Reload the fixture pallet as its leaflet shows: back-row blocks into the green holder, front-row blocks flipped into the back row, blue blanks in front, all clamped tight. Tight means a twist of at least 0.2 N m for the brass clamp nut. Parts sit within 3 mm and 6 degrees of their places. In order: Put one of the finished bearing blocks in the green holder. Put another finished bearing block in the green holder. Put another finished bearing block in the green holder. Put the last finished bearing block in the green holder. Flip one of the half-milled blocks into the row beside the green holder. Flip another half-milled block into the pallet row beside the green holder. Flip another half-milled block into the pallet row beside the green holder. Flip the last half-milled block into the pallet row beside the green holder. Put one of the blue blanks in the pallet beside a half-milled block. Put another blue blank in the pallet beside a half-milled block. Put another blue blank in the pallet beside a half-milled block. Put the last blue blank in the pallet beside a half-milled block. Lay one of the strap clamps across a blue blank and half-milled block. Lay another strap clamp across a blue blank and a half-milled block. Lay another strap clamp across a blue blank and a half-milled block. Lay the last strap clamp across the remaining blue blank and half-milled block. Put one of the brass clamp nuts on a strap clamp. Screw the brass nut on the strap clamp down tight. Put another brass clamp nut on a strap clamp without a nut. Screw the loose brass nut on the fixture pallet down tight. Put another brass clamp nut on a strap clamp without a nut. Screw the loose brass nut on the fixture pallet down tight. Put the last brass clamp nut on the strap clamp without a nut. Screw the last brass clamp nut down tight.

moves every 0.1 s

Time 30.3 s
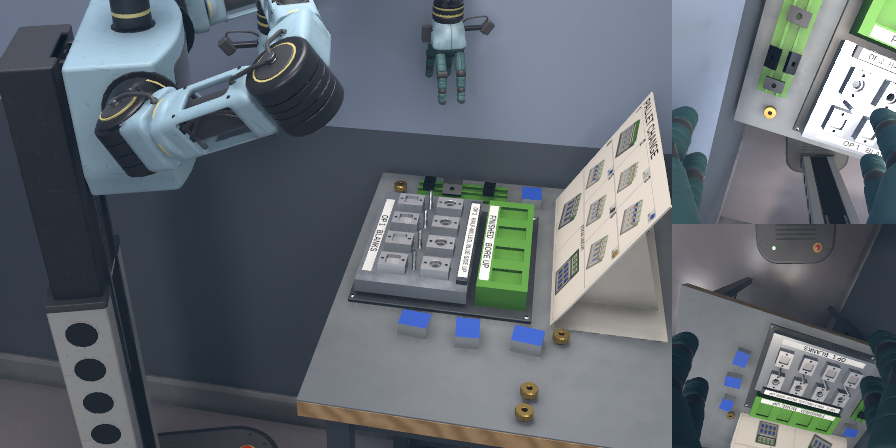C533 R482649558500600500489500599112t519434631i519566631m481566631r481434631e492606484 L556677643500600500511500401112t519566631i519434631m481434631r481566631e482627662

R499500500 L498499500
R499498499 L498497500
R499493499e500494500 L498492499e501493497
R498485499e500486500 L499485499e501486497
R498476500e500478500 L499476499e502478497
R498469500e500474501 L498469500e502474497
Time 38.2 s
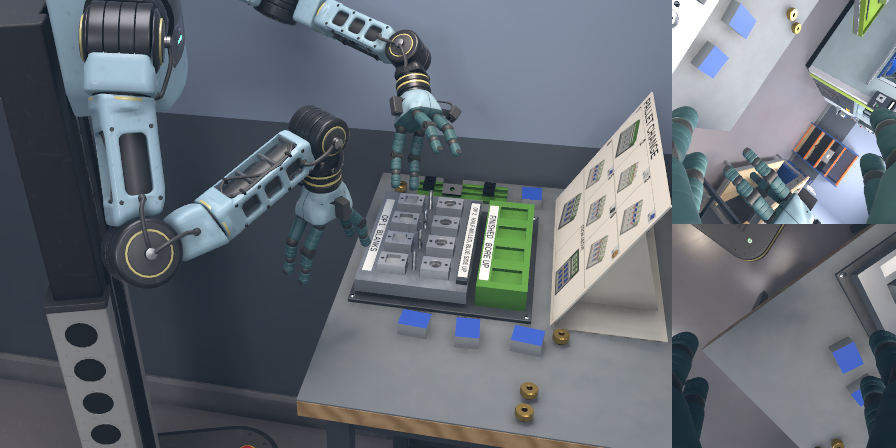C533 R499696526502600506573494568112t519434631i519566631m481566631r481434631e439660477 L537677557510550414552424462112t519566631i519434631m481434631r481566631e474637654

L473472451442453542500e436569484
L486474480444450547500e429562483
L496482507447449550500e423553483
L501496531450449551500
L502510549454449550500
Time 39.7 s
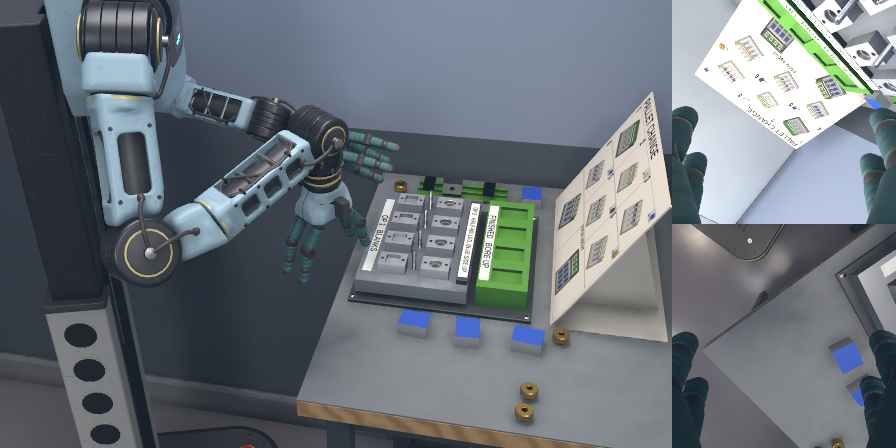C533 R498696526502600506573494568112t519434631i519566631m481566631r481434631e439660477 L523689584593532485491562578112t519566631i519434631m481434631r481566631e410667638

hold
hold
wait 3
L499499501
L498498501
hold
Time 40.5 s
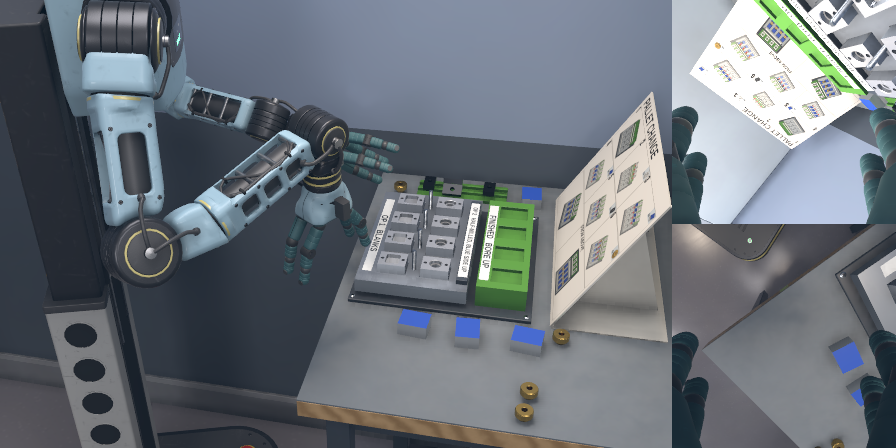C533 R499696526502600506573494568112t519434631i519566631m481566631r481434631e439660477 L523689585593533486489562578112t519566631i519434631m481434631r481566631e410667637

L498499501
hold
hold
B502500501
B510499504
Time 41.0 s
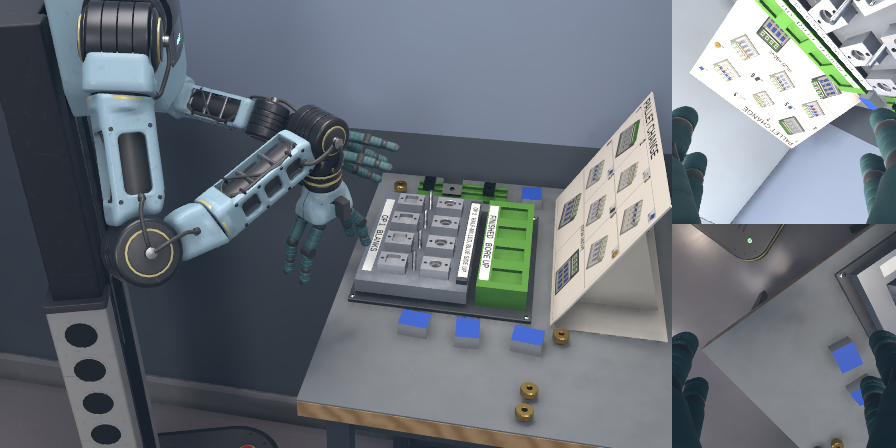C533 R499696527503600506573494568112t519434631i519566631m481566631r481434631e439660477 L523689585593533486489562578112t519566631i519434631m481434631r481566631e410667637

B520499508
B530499513
B539498516
B546497519
B552498522
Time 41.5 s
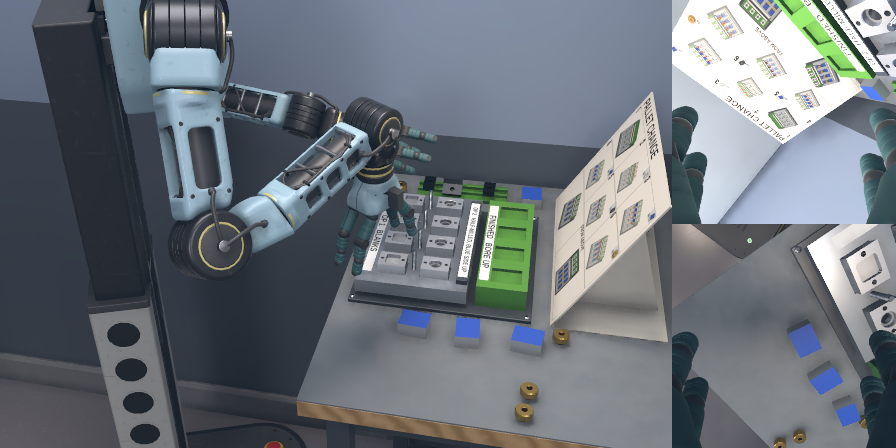C533 R518696532502600506570494571112t519434631i519566631m481566631r481434631e462660480 L539689592594533491486562577112t519566631i519434631m481434631r481566631e424667638

B555498523
B556497523
B556497523
B553498523
B548498521
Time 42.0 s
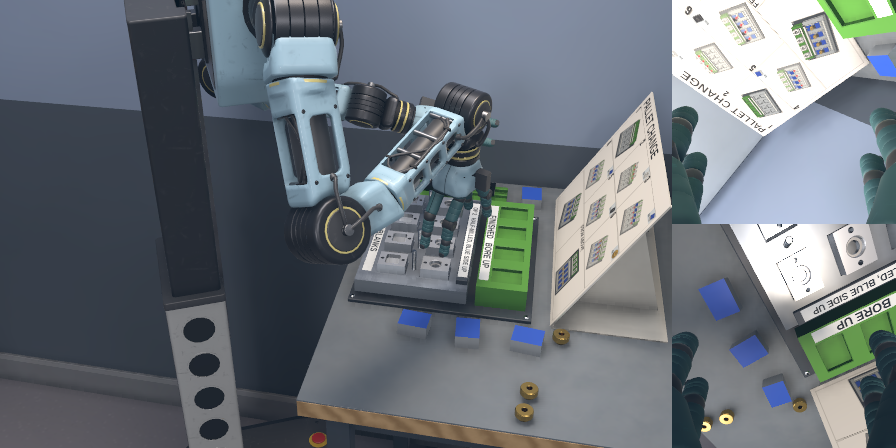C533 R552696545501600506563494577112t519434631i519566631m481566631r481434631e499660488 L568689606594533499479562575112t519566631i519434631m481434631r481566631e448667642

B542498517
B534498514
B524499510
B514500506
hold
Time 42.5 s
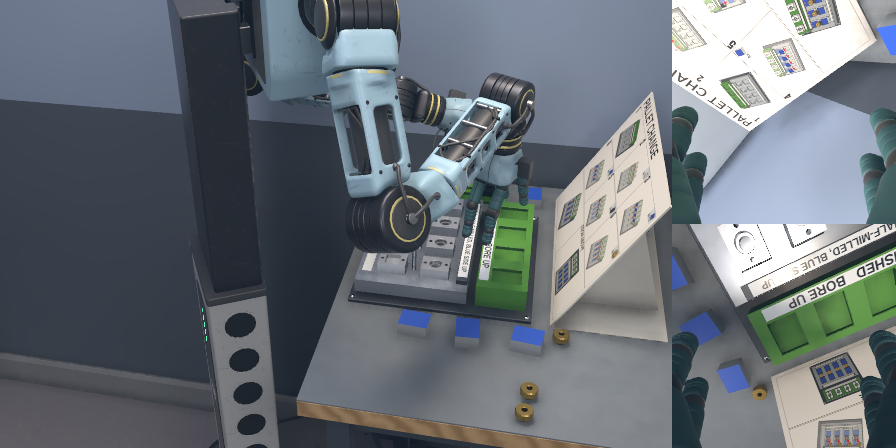C533 R570696553501600506559494580112t519434631i519566631m481566631r481434631e519659493 L582689615594533504475562574112t519566631i519434631m481434631r481566631e460666645

hold
hold
hold
hold
hold
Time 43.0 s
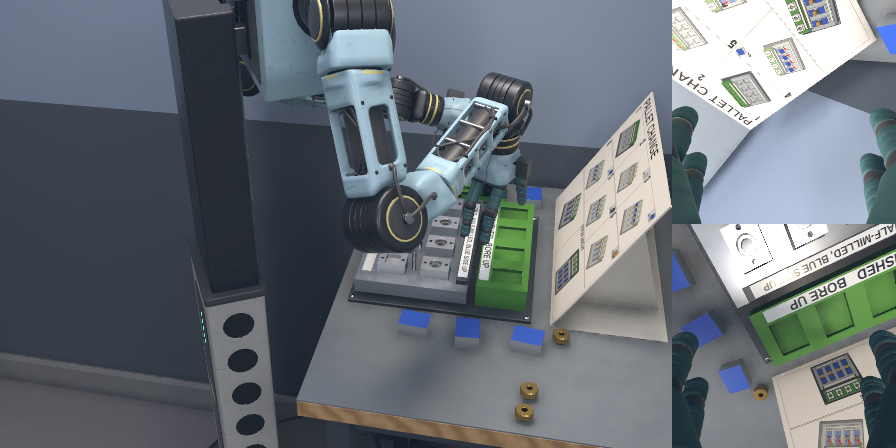C533 R569696553501600506559494580112t519434631i519566631m481566631r481434631e520660493 L582689615594533504475562574112t519566631i519434631m481434631r481566631e461667645

hold
hold
hold
R498500506t500509500i500491500m500491500r500509500 L485502500500500501500
R498501513t500512500i500488500m500488500r500512500 L471506501500500505500
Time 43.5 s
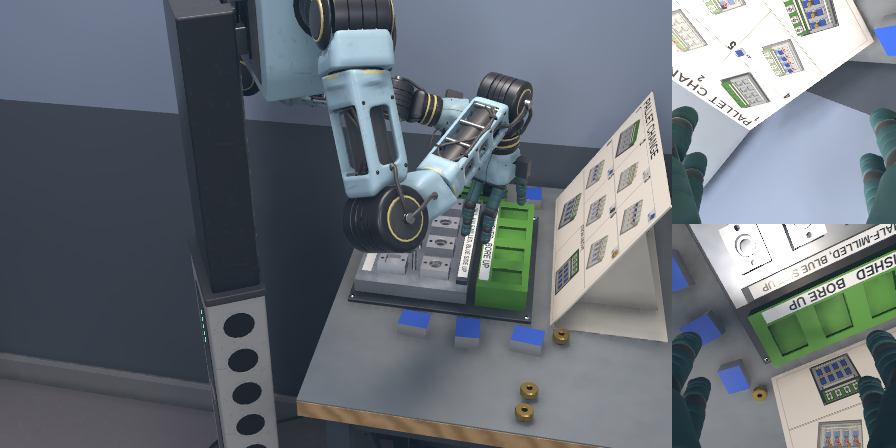C533 R569696554501600506559494580106t519439632i519561632m481561632r481439632e520660493 L580689614594534504475562574112t519566631i519434631m481434631r481566631e460666645

R496502521500499500500t500511500i500489500m500489500r500511500 L452509501501500512500
R494502528500498500500t500511499i500490499m500490499r500510499 L439511502502501521500
R492503535499496500500t500511500i500489500m500489500r500511500 L430512502503502532500
R492503539499495499500t500511500i500489500m500489500r500511500 L426513501504503541500
R493504542499494499500t500512500i500488500m500488500r500512500 L425514500504504548500
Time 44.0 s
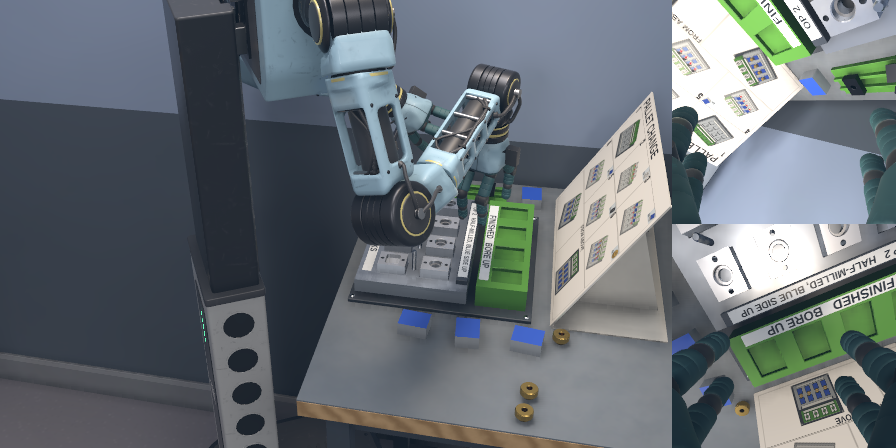C533 R566698566501600505556495583071t519457631i519545631m481545631r481455631e523663502 L554695615575566504455547575112t519566631i519434631m481434631r481566631e448662651

R493504543499493500500t500511500i500489500m500489500r500511500 L424515499504505552500
R493505543499492500500t500505500i500490500m500490500r500510500 L424514498503506553500
R492506543500491500500t500504500i500495500m500495500r500505500 L424514498502506550500
R492507543500490500500t500501500i500499500m500499500r500501500 L425513499501505544500
R492508543499490499500t500509499i500489498m500489498r500511498 L427514499501504536500
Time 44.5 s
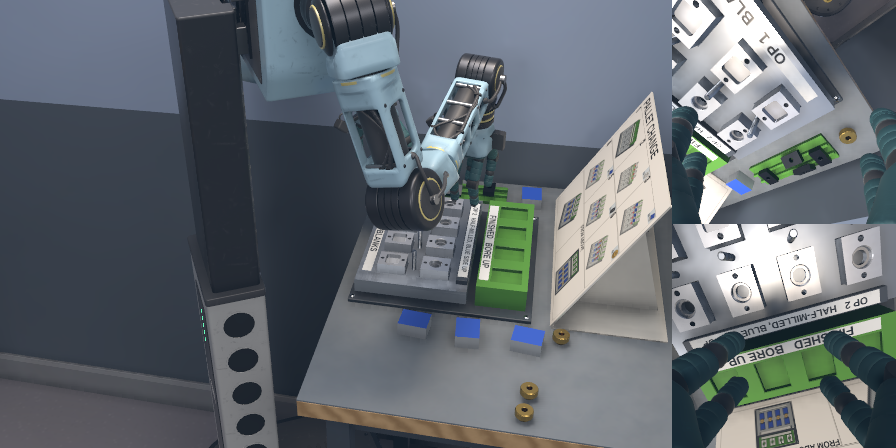C533 R563700582501600504547497588053t519466631i519535631m481535631r481465631e528665515 L526701613524597501440514579112t519566631i519434631m481434631r481566631e446662647

R492510543499490500500t500501500i500499500m500499500r500501500 L437512500500503526500
R492512542499490500500i500500499m500500499r500500499 L450510500500502516500
R492514541499490500500i500503500m500503500r500497500 L468506501
R493517539499490500500 L483503500
R494522536499490500500
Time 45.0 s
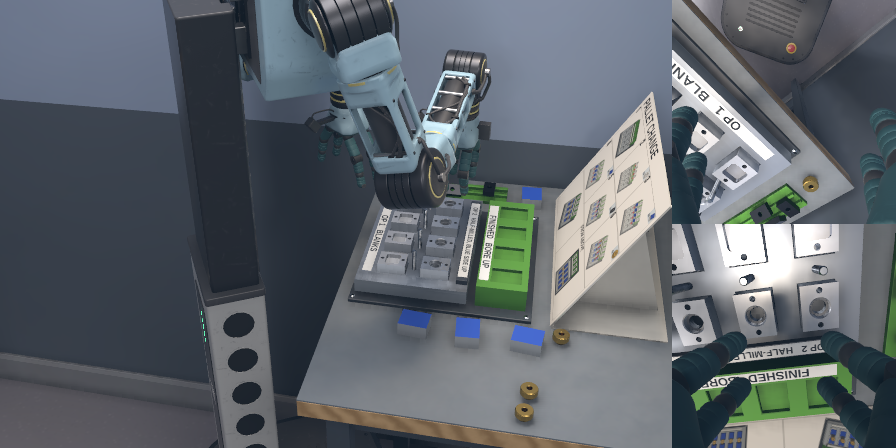C533 R559707601500600500532500595049t519467631i519533631m481533631r481467631e531665529 L507705612501600500441501581112t519566631i519434631m481434631r481566631e440658648

R494526532500490500500
R495530526500492500500
R496532519500494500500
R497530512
R498527506501498499500
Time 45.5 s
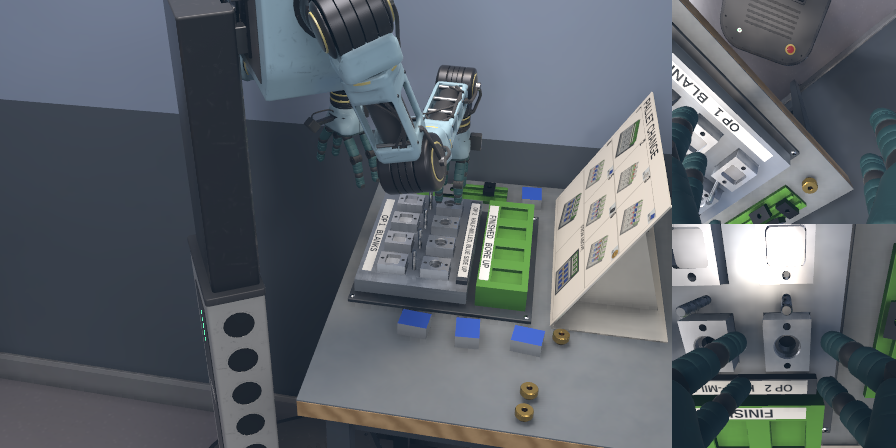C533 R557718610500600499523501597049t519467631i519533631m481533631r481467631e532663538 L507705612501600500441501581112t519566631i519434631m481434631r481566631e440658648

R498522502
R499518500
R499514500
R499511499
R499507499
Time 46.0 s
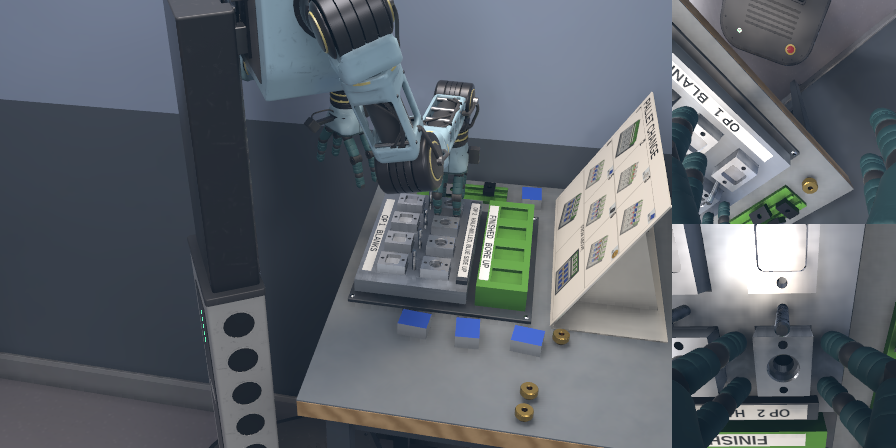C533 R557726610500600500523500597049t519467631i519533631m481533631r481467631e531664539 L507705612500600500441500581112t519566631i519434631m481434631r481566631e440658648

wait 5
L499500499
hold
hold
Rt500505500i500495501m500495501r500505501 L500500499
R499500499
Rt500505500i500495500m500495500r500505500
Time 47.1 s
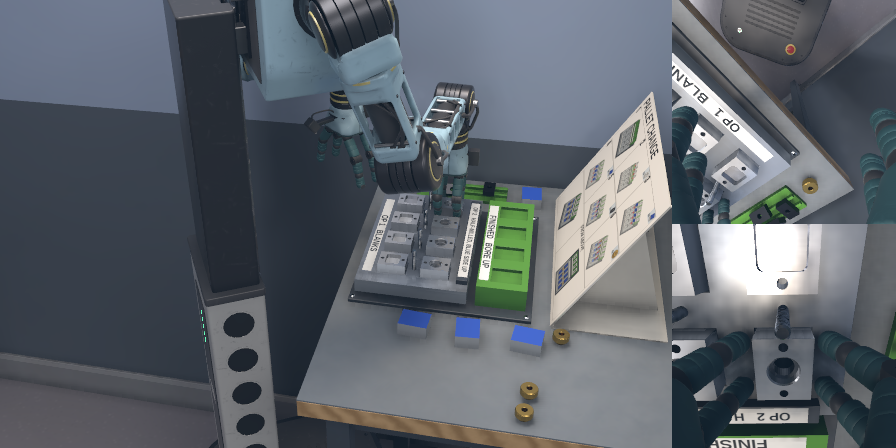C533 R557726610501600500523500597043t519471631i519530631m481530631r481470631e531664539 L507705612500600500441501581112t519566631i519434631m481434631r481566631e440658648

Rt500505500i500495500m500495500r500505500 L499500499
Rt500509498i500487497m500487497r500513497
R500500500t500520493i500469488m500469488r500530488
Rt500530486i500456475m500456475r500544475
R500499500t500527488i500459478m500459478r500540478
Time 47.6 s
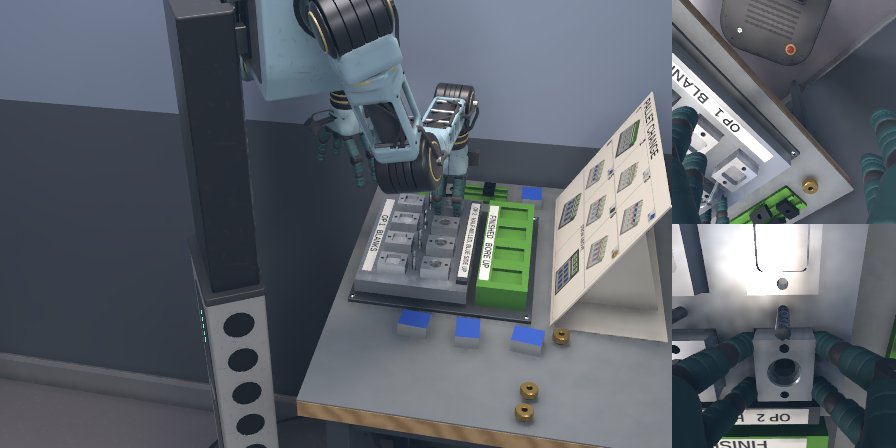C533 R557726610501600500523500597034t519475630i519525631m481525631r481475631e531664539 L507705612500600500441501581112t519566631i519434631m481434631r481566631e440658648

R499494499t500524490i500462481m500462481r500537482
R501488499t500522492i500464483m500464483r500534484
R509480497t500521492i500465484m500466484r500533485
R521476494i500466485m500467485r500532486
R538476488t500520493i500467485
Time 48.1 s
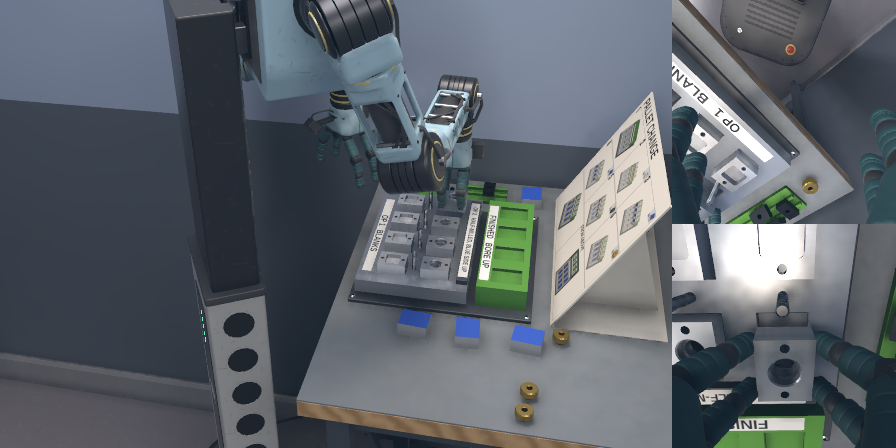C533 R560721610501600500523500597033t519476630i519525631m481525631r481476630e533663538 L507705612501600500441501581112t519566631i519434631m481434631r481566631e440658648

R553481484r500531487
R562489481i500468486
R563498482
R550508485
R534515489
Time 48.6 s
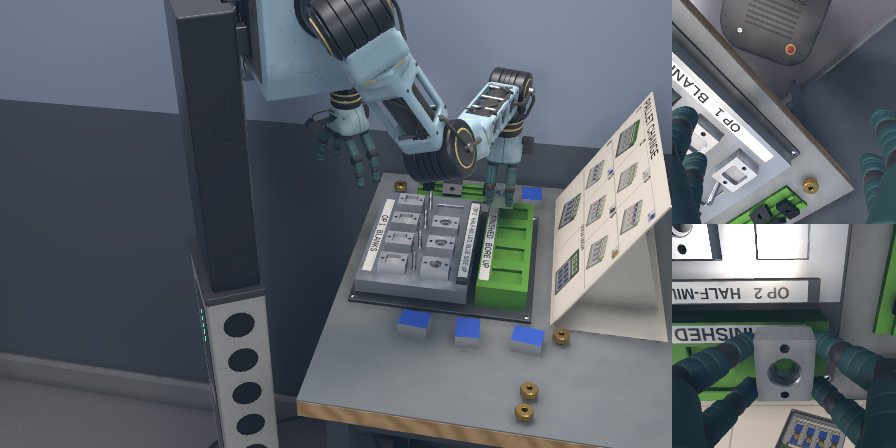C533 R583718605500600500523500597034t519476630i519525631m481525631r481476630e543658539 L507705612500600500441500581112t519566631i519434631m481434631r481566631e440658648

R518518494t500519493m500468486
R507517497
R501512499
hold
R499502499t500520493i500467485m500467485r500532486
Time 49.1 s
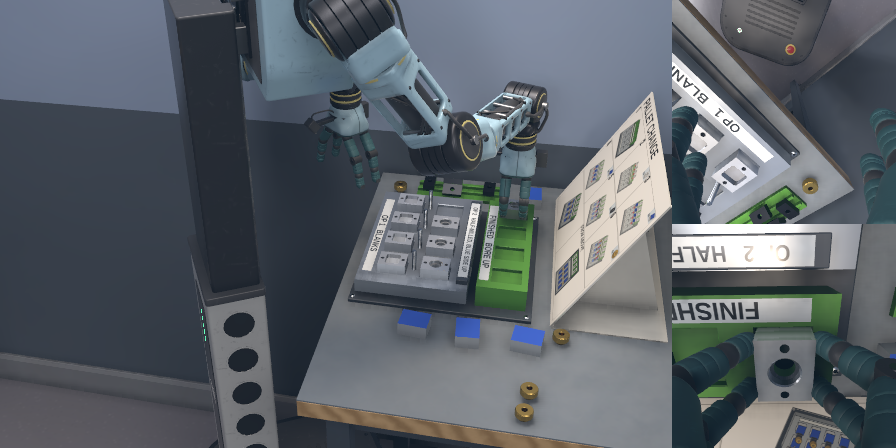C533 R588724603500600500523500597034t519476630i519525631m481525631r481476630e545657541 L507705612500600500441500581112t519566631i519434631m481434631r481566631e440658648

hold
hold
hold
Rt500511497i500482494m500482494r500517495 L511500506500499500500
Rt500499500i500500501m500500501r500499500 L525500513500498500500
Rt500498500i500502500m500502500r500498500 L545500518500496500500
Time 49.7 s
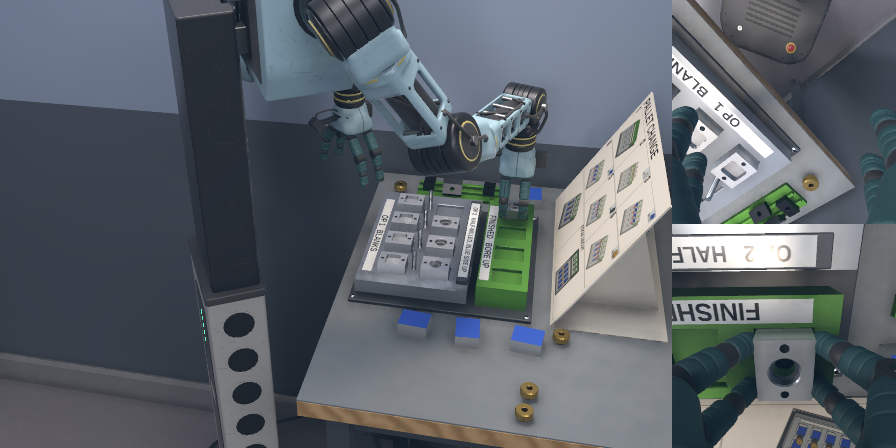C533 R587724603501600500523500597035t519475630i519526631m481526631r481475631e545657541 L510705614500600500440500580112t519566631i519434631m481434631r481566631e442659648

Rt500496500i500504500m500504500r500496500 L561499518500495500500
Rt500494500i500506499m500506499r500494500 L571499518500493500500
R500499499t500494500r500494500 L574498518500491500500
Rt500496501r500496500 L566498522500488499500
R498497499i500501500 L552497528500486499500
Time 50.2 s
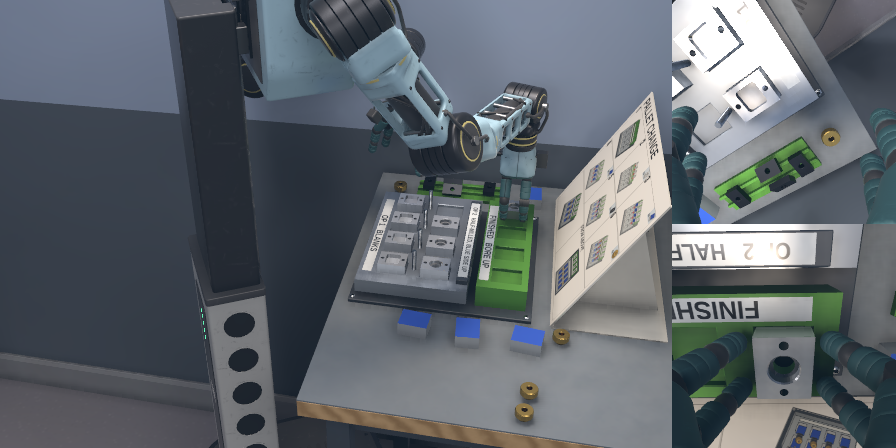C533 R588724603501600500523500597049t519467631i519533631m481533631r481468631e545657541 L537706623499600500432500573112t519566631i519434631m481434631r481566631e465668644

R496490499 L523498536501485499500
R491483498 L494498543501484499500e487498506
R477480495 L466500547501486499500
R461481491 L448500548500488499500
R447486487 L438500547501490500500
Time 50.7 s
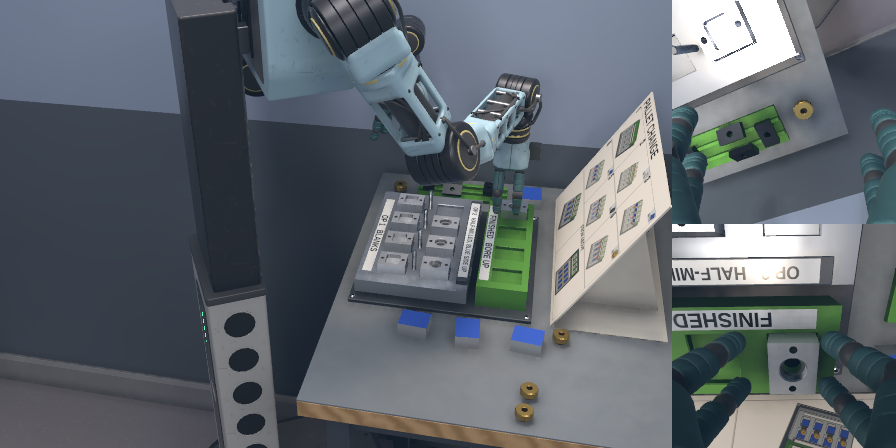C533 R582719602501600500523499597050t519467631i519533631m481533631r481467631e542659536 L534705640500600499419501558112t519566631i519434631m481434631r481566631e459666646

R437492484 L438499545501492500500
R434501483 L449499541
R436508484 L464499535501497500500
R449516487 L479499523
R465521491
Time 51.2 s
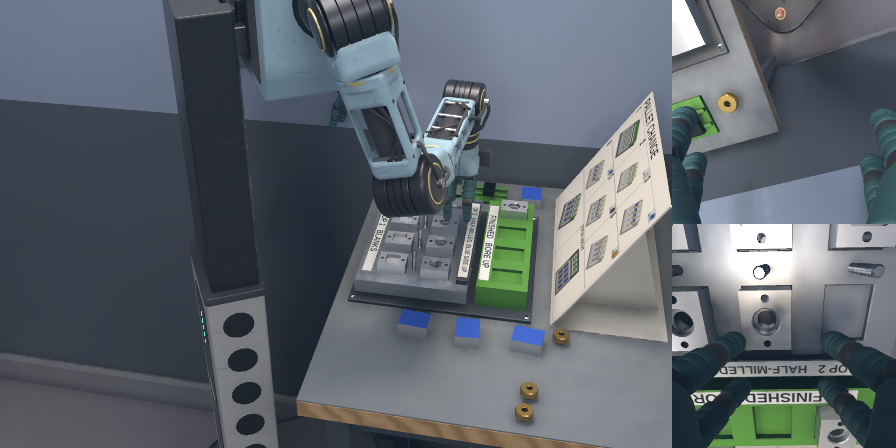C533 R558719595501600500523499597050t519467631i519533631m481533631r481467631e530665523 L515705655501600499414501552112t519566631i519434631m481434631r481566631e439657650

R480522495
R491520497
R496513498500500501500
R498507499
hold
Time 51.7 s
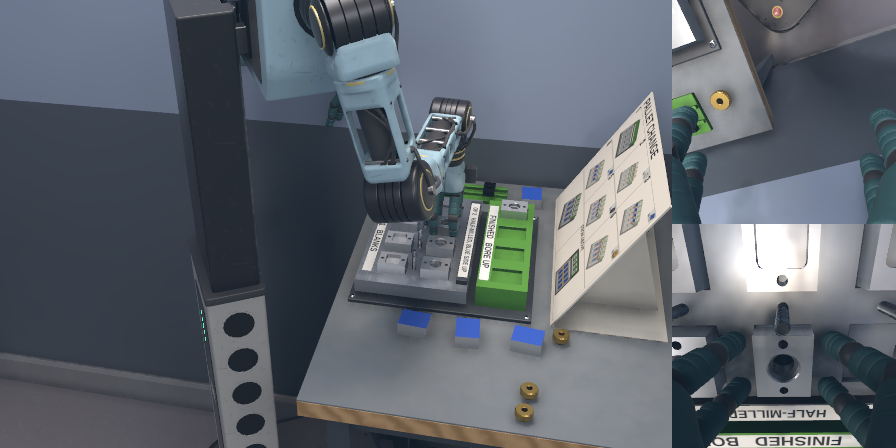C533 R553726593500600500523500597050t519467631i519533631m481533631r481467631e526666522 L514705656501600500414501551112t519566631i519434631m481434631r481566631e438656650

hold
hold
Rt500505500i500495501m500495501r500505501
R500500499
Rt500505500i500495500m500495500r500505500
Rt500505500i500494500m500495500r500506500
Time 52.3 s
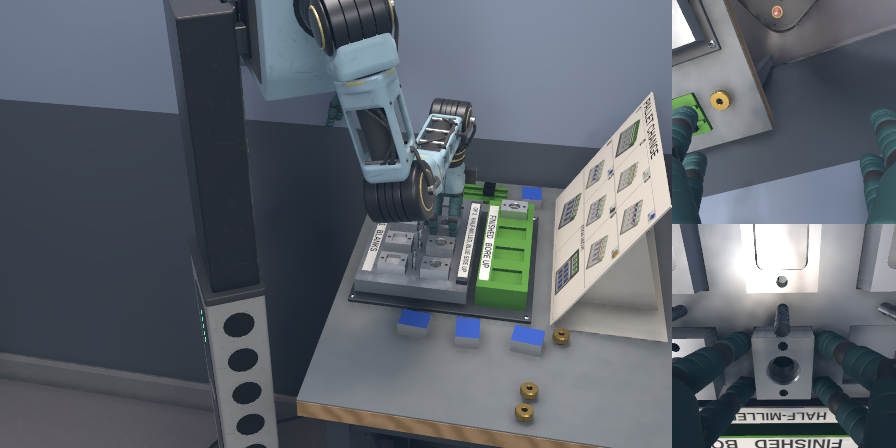C533 R553726593500600500523500597041t519471631i519528631m481529631r481472631e526666522 L514705656500600500414501551112t519566631i519434631m481434631r481566631e438656650

R499500499t500504499i500493499m500494499r500507499
Rt500517495i500475491m500475492r500526491
Rt500528488i500459479m500459480r500541479
Rt500529487i500457476m500457477r500542476
R499494499t500525490i500461480m500461480r500538480
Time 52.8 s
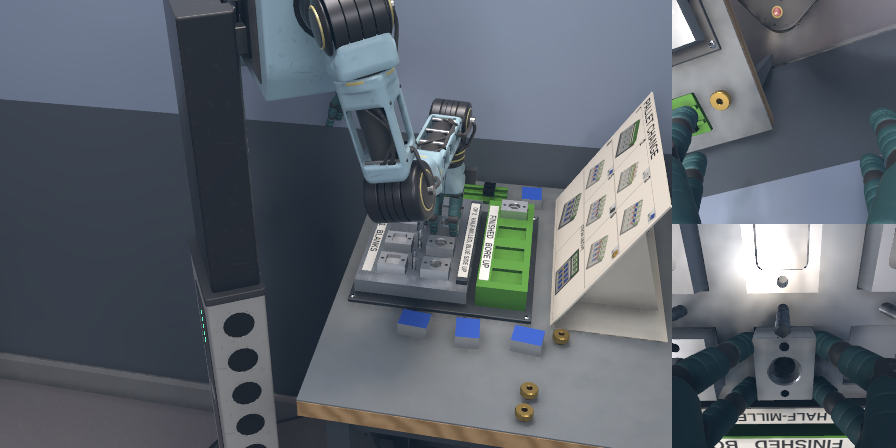C533 R553726593500600500523500597033t519476630i519525631m481525631r481476631e526666522 L514705656500600500414501551112t519566631i519434631m481434631r481566631e438656650

R501488499t500522491i500464482m500464482r500535482
R510480497t500521492i500465484m500466484r500533484
R522476493t500520493i500466485m500467485r500532485
R539476488i500467485
R553481484r500532486
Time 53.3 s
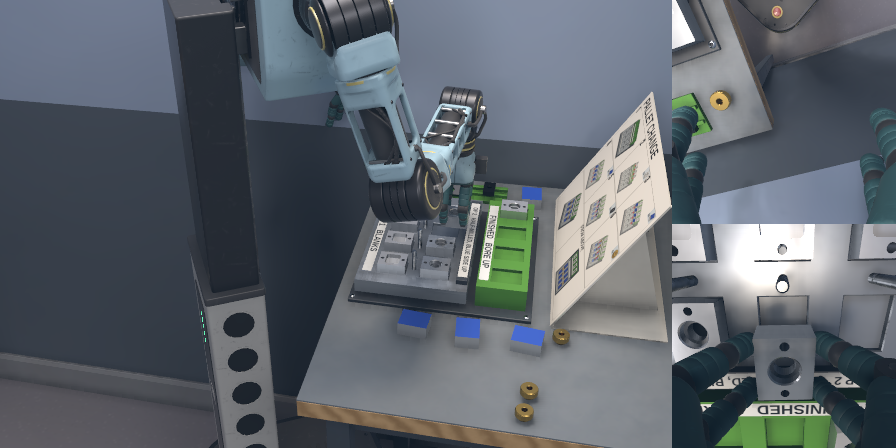C533 R559719592500600500523500597034t519476630i519525631m481525631r481476631e530665521 L514705656501600500414501551112t519566631i519434631m481434631r481566631e438656650

R562489482
R562498482
R550508485
R535515489t500519493r500531486
R518518494
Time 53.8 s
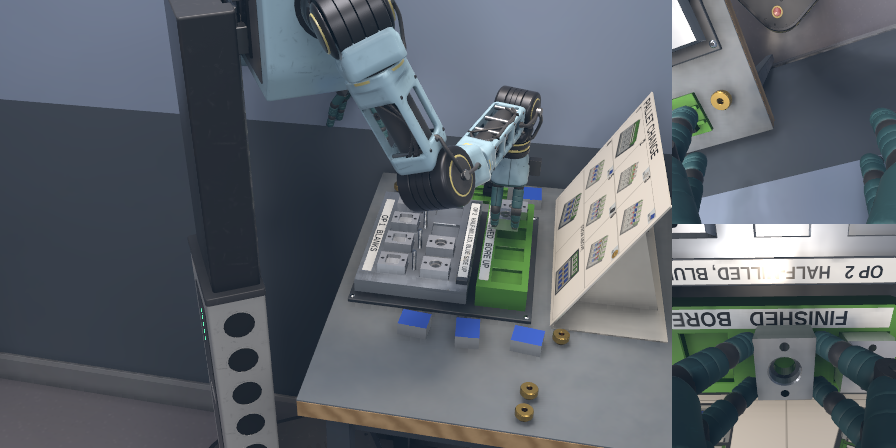C533 R582720587499600500523500597034t519476630i519525631m481525631r481476631e540661523 L514705656500600500414500551112t519566631i519434631m481434631r481566631e438656650

R507517496
R502512498t500520493i500466485r500532486
hold
Rt500521493i500466484m500466484r500533485
hold
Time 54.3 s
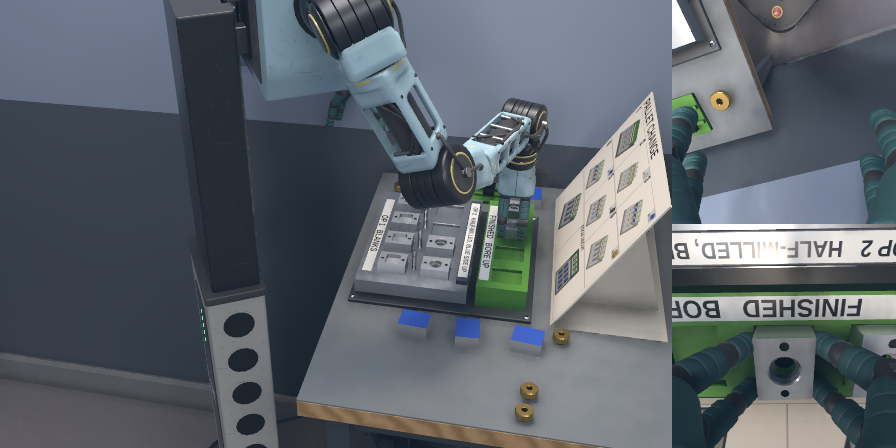C533 R584724586500600500523500597034t519476630i519525631m481525631r481476631e541661524 L514705656500600500414501551112t519566631i519434631m481434631r481566631e438656650

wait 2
Rt500510497i500482494m500482494r500517494
R499499500t500499500i500499500m500499500r500499500
R499498500t500498500i500502500m500502500r500498500
R498497500t500497500i500504500m500504500r500497500
R496490499t500494500i500507500m500506500r500494500
R491483497t500494501m500506500r500494500
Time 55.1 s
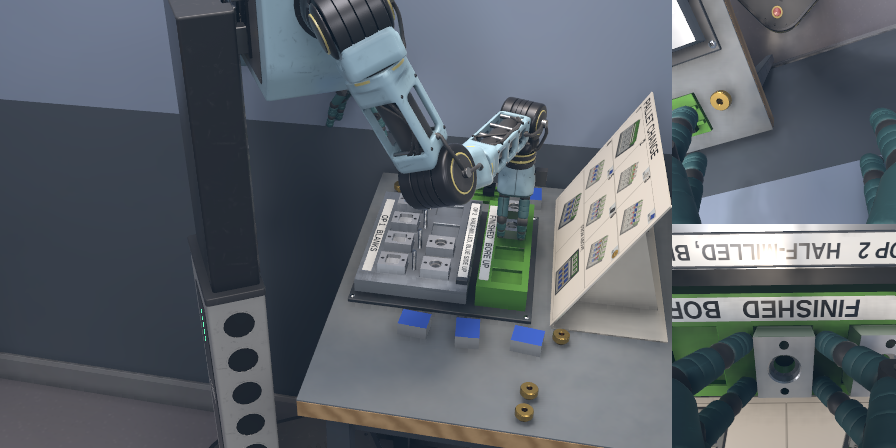C533 R584723586500600500523500597043t519471630i519530631m481530631r481471631e540661523 L514705656500600500414500551112t519566631i519434631m481434631r481566631e438656650

R478480494t500496501i500504500m500504500
R463481491r500498500
R448487487
R438493484
R433501483
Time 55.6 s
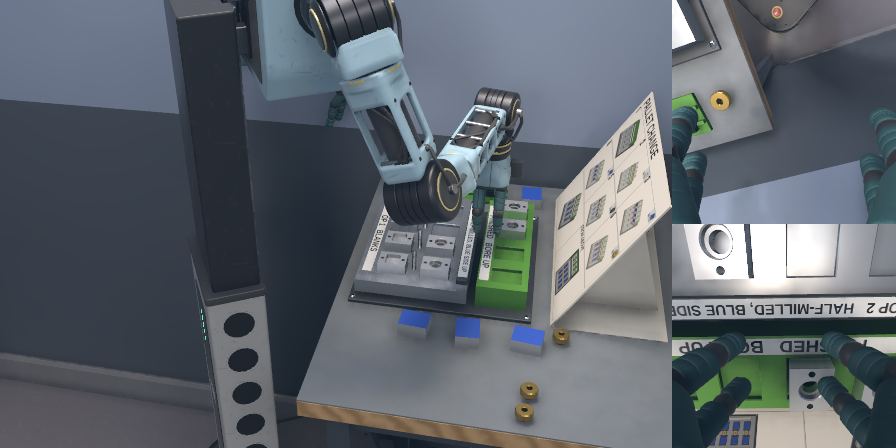C533 R569717582501600500523499597050t519467631i519533631m481533631r481467631e533663514 L514705656500600500414501551112t519566631i519434631m481434631r481566631e438656650

R434508484
R447515487
R463520491
R479522495
R491520498
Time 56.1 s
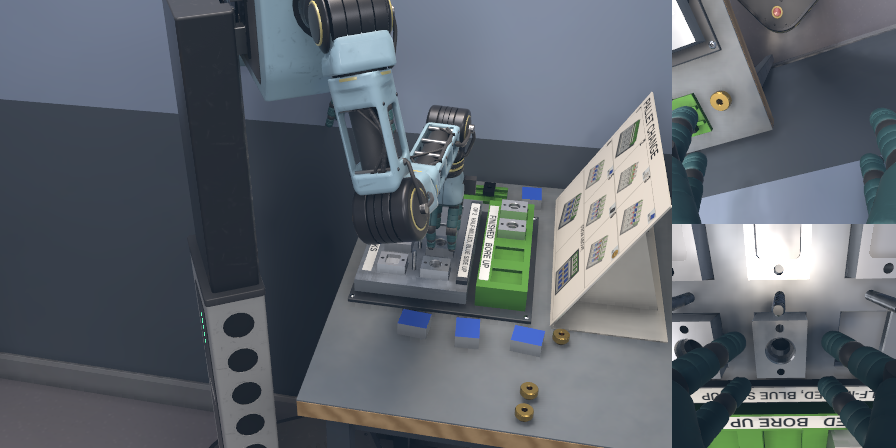C533 R551722577501600500523500597050t519467631i519533631m481533631r481467631e522664505 L514705656501600500414501551112t519566631i519434631m481434631r481566631e438656650

R496514499
hold
R499502499
hold
hold
hold
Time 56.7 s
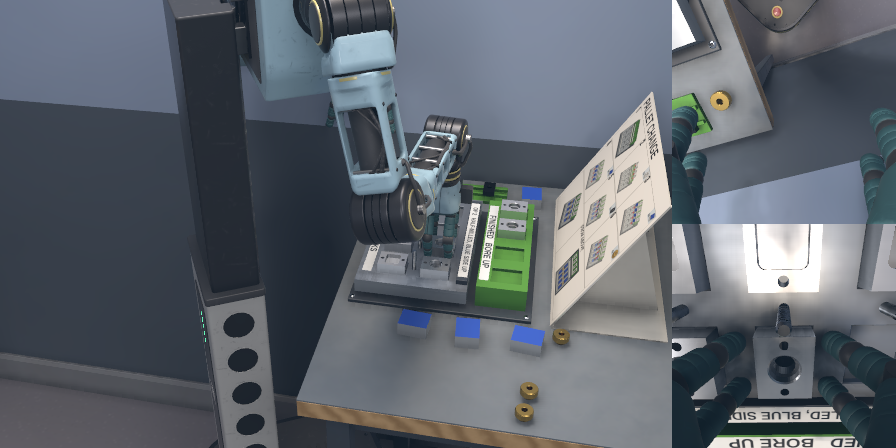C533 R549726576500600500523500597050t519467631i519533631m481533631r481467631e522664505 L514705656500600500414501551112t519566631i519434631m481434631r481566631e438656650

hold
R500500500
R501500500
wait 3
Rt500505500i500495500m500495500r500505500
R499501499
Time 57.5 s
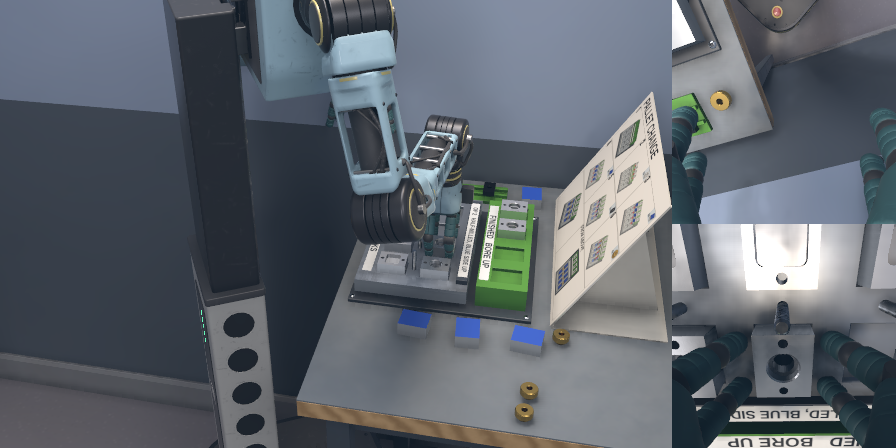C533 R550726576500600500523500597046t519469631i519531631m481531631r481469631e522664505 L514705656501600500414501551112t519566631i519434631m481434631r481566631e438656650

Rt500505500i500495500m500495500r500505500
Rt500505500i500495500m500495500r500505500
Rt500502500i500498500m500498500r500502500
Rt500510497i500485496m500485496r500515496
Rt500522492i500466486m500466486r500533486
R499499500t500532485i500454473m500454473r500545473
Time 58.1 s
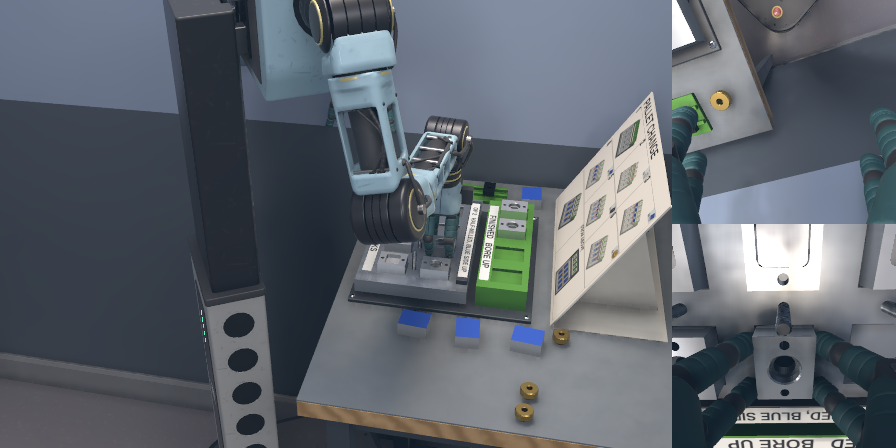C533 R550727576500600500523500597034t519476630i519525631m481525631r481476630e522664505 L514705656500600500414501551112t519566631i519434631m481434631r481566631e438656650

R499494500t500529487i500457476m500457476r500542477
R501488499t500526489i500460479m500460479r500539480
R510480497t500524490i500461480m500462480r500537481
R522476494t500523491i500463482m500463482r500535483
R539476489i500464482m500464482
